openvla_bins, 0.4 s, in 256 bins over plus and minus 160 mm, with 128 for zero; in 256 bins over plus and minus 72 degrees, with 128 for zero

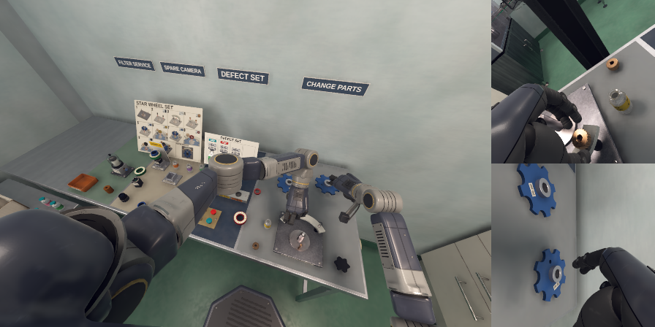R 409 117 687, 49 36 80, -50 -63 59, 96, tips 15 -12 123, 23 106 124, 7 106 125, -10 40 66, -21 39 59. L 170 201 653, 0 70 72, 24 -70 68, 35, tips 15 -22 125, 24 -72 125, 7 -72 125, -10 -40 66, -21 -39 60. Base. Camera 1575, 0 -68 -73

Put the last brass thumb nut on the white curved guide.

128 122 121 128 128 128 255 128 128 128 128 128 128 128 128 128 128 128 128 128 128 128 122 107 113 126 123 116 93 128 128 128 128 128 128 128 128 128 128 128 128 128 128 128 128 128 128
